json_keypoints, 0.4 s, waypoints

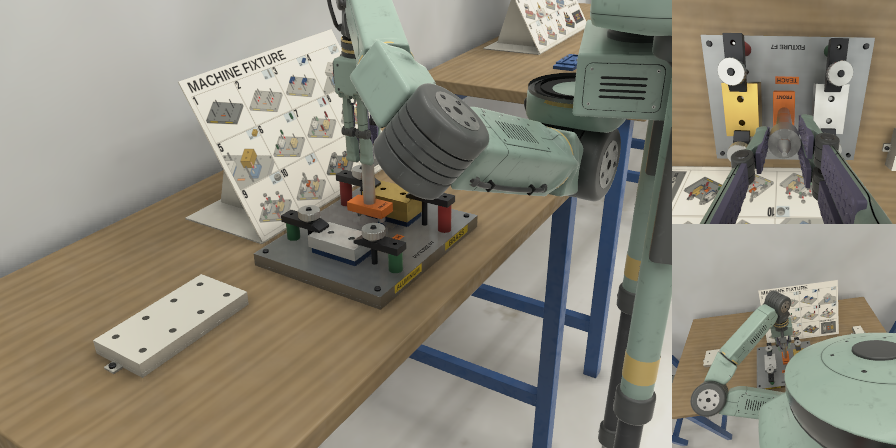R 530 13 173, 0 0 -100, 28 96 0, 29. Base. Camera 193 1017 581, 33 -83 -45, -94 -34 -6
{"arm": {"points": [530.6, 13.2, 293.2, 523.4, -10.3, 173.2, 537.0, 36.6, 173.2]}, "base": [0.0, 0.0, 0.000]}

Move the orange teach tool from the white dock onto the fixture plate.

{"arm": {"points": [530.9, 17.4, 276.1, 524.9, -2.2, 156.1, 536.3, 37.4, 156.2]}, "base": [0.2, -0.1, 0.000]}
